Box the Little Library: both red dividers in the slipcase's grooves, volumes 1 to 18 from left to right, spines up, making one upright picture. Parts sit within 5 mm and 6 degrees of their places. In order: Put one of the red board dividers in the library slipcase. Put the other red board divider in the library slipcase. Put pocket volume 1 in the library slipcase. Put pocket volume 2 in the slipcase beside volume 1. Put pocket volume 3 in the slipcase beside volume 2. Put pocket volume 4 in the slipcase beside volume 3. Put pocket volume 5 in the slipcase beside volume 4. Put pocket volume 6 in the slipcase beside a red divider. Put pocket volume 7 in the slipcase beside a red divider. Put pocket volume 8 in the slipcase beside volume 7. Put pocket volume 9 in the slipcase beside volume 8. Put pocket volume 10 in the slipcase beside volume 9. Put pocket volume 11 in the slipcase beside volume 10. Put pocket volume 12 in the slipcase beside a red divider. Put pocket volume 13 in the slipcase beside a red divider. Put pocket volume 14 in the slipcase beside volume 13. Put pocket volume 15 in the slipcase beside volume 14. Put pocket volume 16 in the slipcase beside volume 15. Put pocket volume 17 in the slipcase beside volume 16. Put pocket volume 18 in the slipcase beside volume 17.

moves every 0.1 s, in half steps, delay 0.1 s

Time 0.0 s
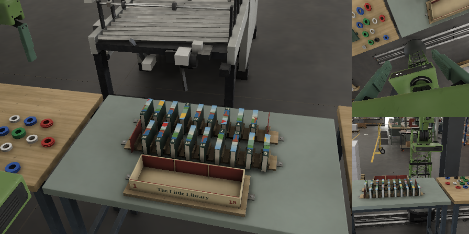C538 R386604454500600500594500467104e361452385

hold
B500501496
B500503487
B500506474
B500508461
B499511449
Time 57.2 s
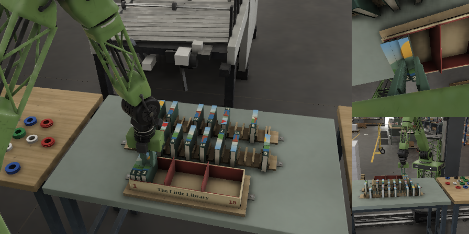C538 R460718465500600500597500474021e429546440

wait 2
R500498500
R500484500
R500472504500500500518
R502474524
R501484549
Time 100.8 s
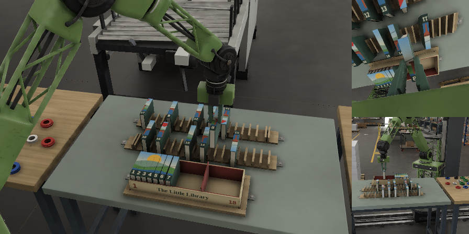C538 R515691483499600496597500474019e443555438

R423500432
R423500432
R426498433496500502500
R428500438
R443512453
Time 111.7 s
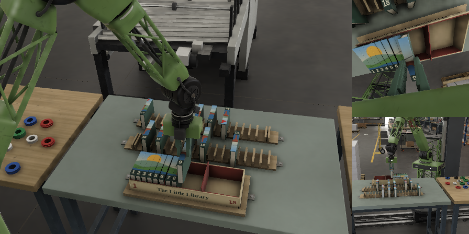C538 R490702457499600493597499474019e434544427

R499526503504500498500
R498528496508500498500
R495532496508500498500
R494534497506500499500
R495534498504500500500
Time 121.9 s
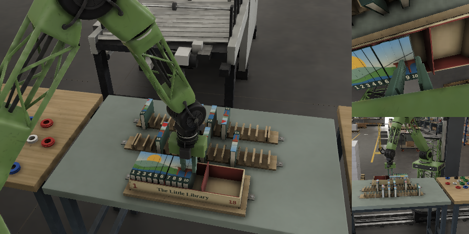C538 R494717456500600500597500474025e445552429

R516474514500524500500
R532482526500546500500
R538492529501562502500
R538498529500572500500
R537502530500576500500
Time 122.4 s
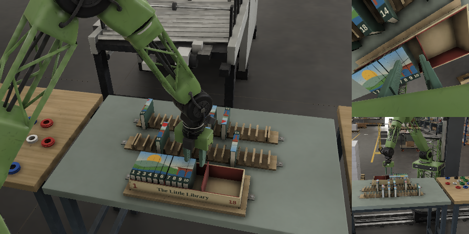C538 R500712461500600500584500446043e444552430

R531502529500576500500
R532502526500578500500
R531500524502578499500
R529502525501578497500
R528502523500580500500
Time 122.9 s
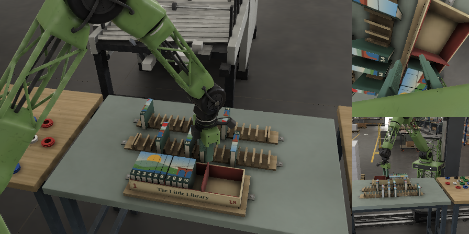C538 R509712468500600500525500403043e449557433

R529502525500580500500
R530500522500580500500
R528500523500580500500
R529502525500580500500
R529502525500580500500
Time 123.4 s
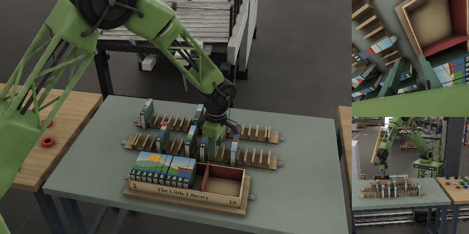C538 R517712475500600500450500413043e452561437

R531500524499580498500
R532500526499580498500
R532502526502578499500
R536502529502576499500
R540500533500578500500
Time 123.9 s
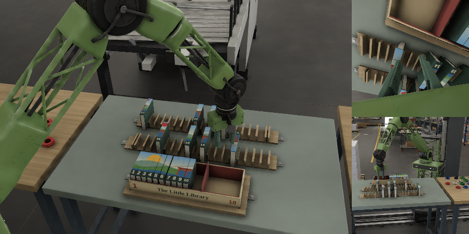C538 R526713482500600500404500473043e457567440

R538502532500568500500
R530502522500546500500
R518498513499526498500
R508500507
hold
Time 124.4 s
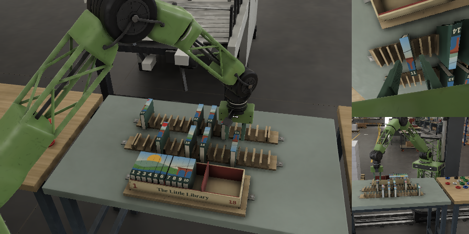C538 R535713488500600500403500525043e461573444

hold
hold
hold
R499512498
R499522498
R500524500
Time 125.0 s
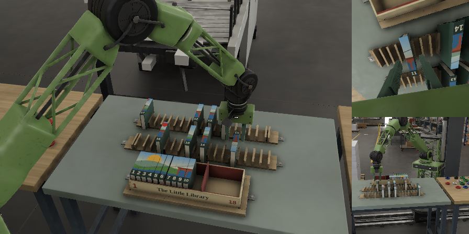C538 R535715489500600499403500526043e461574444

R500520500502500499467
R501512497
R501506497
hold
hold
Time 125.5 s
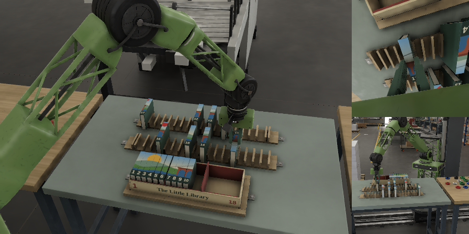C538 R535718488500600500403500525019e463576445

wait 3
R498498501
R498488501
R500472500
R500446500
R500424500500498500500
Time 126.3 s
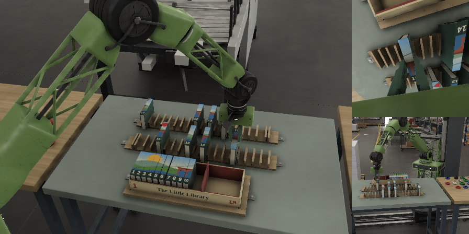C538 R535715488500600500403500525019e462574444

R500410500500492500500
R503410501500484500500
R500432500498474501500
R500456500500464500500
R500482500500448500500
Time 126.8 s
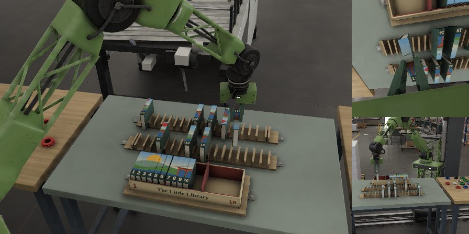C538 R535693488500600500400500510019e454564439

R500494500500434500500
R501500502500426500500
R500500500500424500500
R499498498500422500500
R500500500500420500500
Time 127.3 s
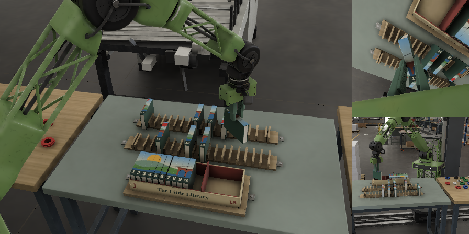C538 R535691488500600500416500446019e453563439

R500500500500420500500
R500500500498422501500
R500498500498422501500
R500498500500420500500
R500500500500420500500
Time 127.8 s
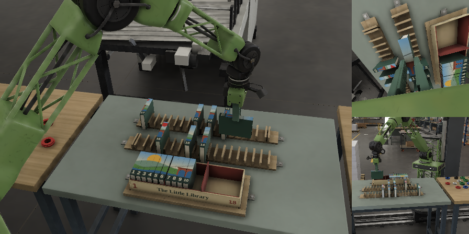C538 R535691489500600500477500403019e453563439

R500500500500422500500
R500500500500422500500
R499498498500426500500
R494498494501438502500
R486500487499452503500
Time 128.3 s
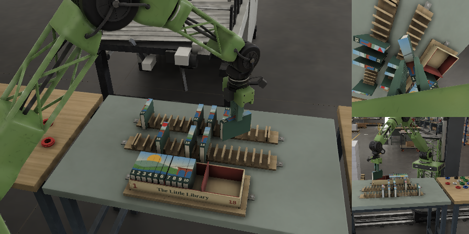C538 R535691488500600500543500410019e453563439

R471498470498460501500
R453498455498462501500
R439498442499462503500
R433500434497464504500
R429500431495464503500
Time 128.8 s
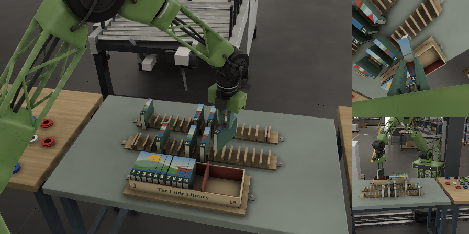C538 R523691477499600499578500438019e447556434

R428498434495462503500
R431498435495464503500
R436498435496468502500
R447508447496474502500
R461522462496480502500
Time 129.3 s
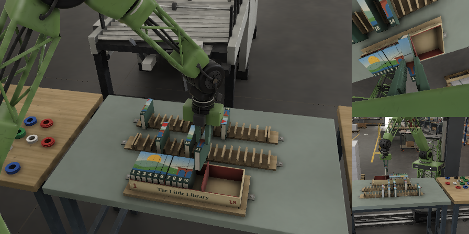C538 R504691459499600495594500467019e437545425

R477528478498488501500
R491522491
R498514496
R500506500498500501500
R500500500
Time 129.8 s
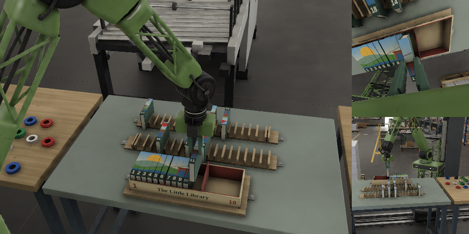C538 R499697455498600493597500474019e436544424

hold
hold
hold
R502506504504498498500
R503516505508498498500
R502526504
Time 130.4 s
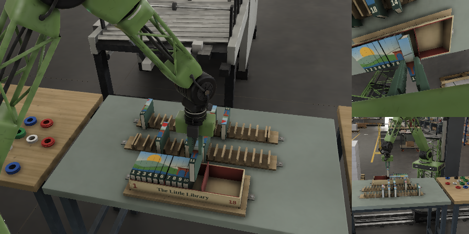C538 R500697455498600493597500474019e437545424

R501530502
R499530503
R499526503
R498526501504500498500
R497530499508500498500
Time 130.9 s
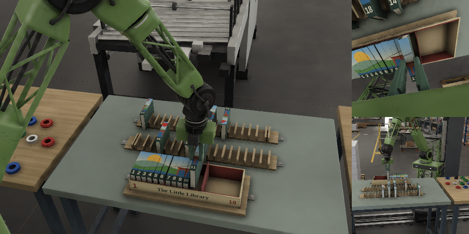C538 R500705456499600496597500475019e441548426

R496542502508500498500
R494550506506498499500
R493554508504498500500
R494550510
R495546507502498504500
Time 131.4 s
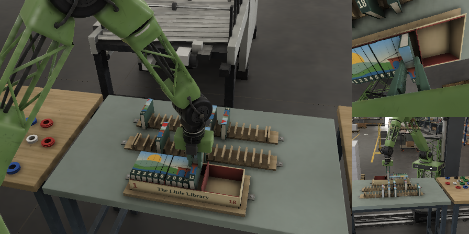C538 R499711454502600502597498475019e444550425

R494536506
hold
hold
R499512503498500501500
hold
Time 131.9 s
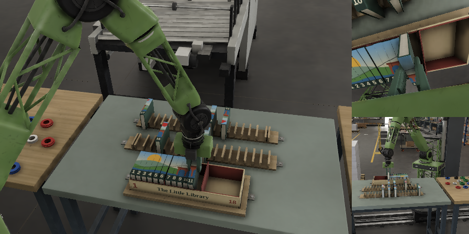C538 R498716455502600504597499475019e447552426

hold
R500506500
R500502500498500501514
R500500500
R500498500
hold
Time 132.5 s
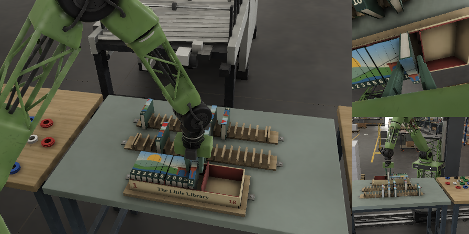C538 R498716455501600503597500475033e447552427

hold
hold
R500500500502500499510
R498496496511500499500
R499490494519500497500
R498488492520500496500
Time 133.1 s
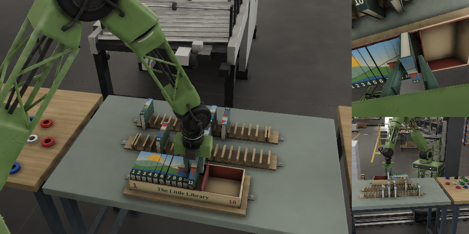C538 R498716455502600506597500475042e446552425

R497492495520500494500
R500492496518502495500
R499490494516502496500
R500490496516500496500
R501492493516500496500
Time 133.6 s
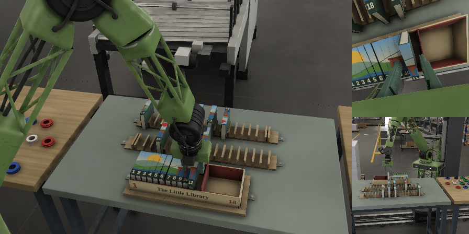C538 R498713453507597524597500474043e446548417

R500492496518500495500
R500492496513500495500
R501496497
hold
hold
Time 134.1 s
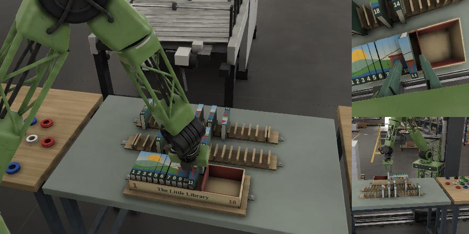C538 R498711452510593535597499474043e446547412

hold
R500504504509500500500
R502508508515498499467
R503506505511500499500
R501502502504500500500
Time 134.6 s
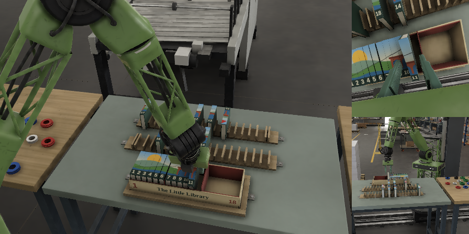C538 R498712453510591540597500475043e448548411

hold
hold
hold
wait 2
R499500498
R498490496494500501500
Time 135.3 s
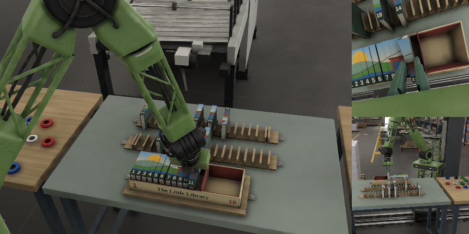C538 R498712453511590542597500475019e449549411

R499478494488500502500
R499476498486500503500
R503482501484500504500
R503486505484500504500
R503484505484500504500
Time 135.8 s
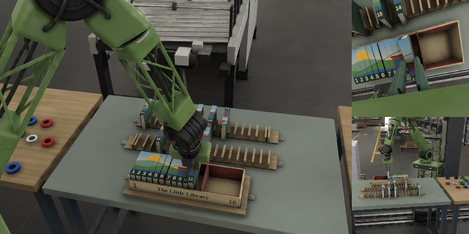C538 R498708452508594533597500475019e443545412

R504484503484500504500
R501486502484500504500
R502486504482500505500
R504486503480500504500
R504482503475500504500
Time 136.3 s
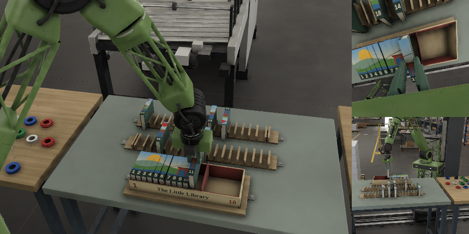C538 R499703453504598517597501475019e439544417

R502476504472502506500
R505476504474502507500
R506480506480500504500
R504486503
R499494503
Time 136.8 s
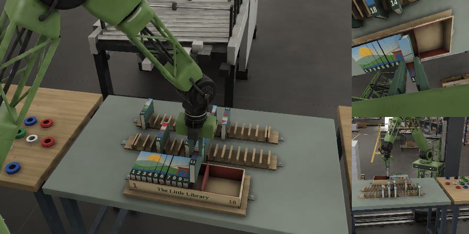C538 R500698454499600495597500474019e437544423

R500498500500500500500
hold
hold
hold
R499510503
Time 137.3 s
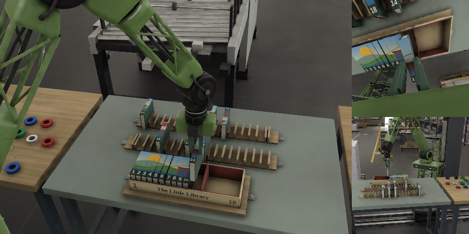C538 R500697455499600493597500475019e437544424

R497522504
R497530504
R499530503
R502528504
R500526504
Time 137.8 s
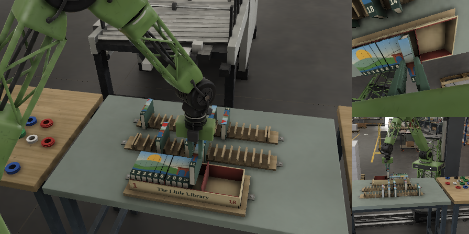C538 R500703456499600493597500475019e440547426

R498526501504500500500
R496528497508500498500
R495532496508500498500
R495534498506500499500
R495532498504500500500
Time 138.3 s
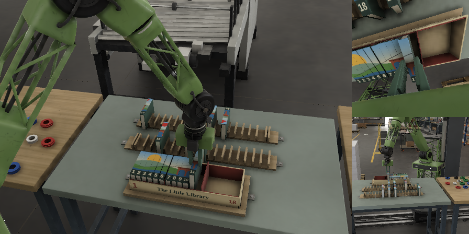C538 R499711456500600498597500474019e444551427

R497524499
R498516501502500499500
R498510501
R497504499
hold
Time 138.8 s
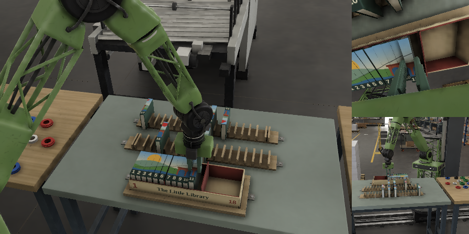C538 R498717456500600500597500475019e448554428

hold
R500500500500500500510
R500498500500500500506
hold
hold
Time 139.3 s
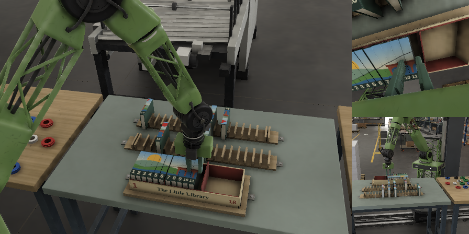C538 R498717455501600500597499475026e447554428

hold
R500498500
R500486500
R500474504500500500518
R502474524
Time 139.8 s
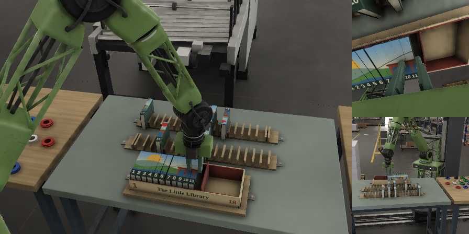C538 R498716455500600500597500475025e447553428

R503482548
R507492576
R508498596
R509502606
R507502607
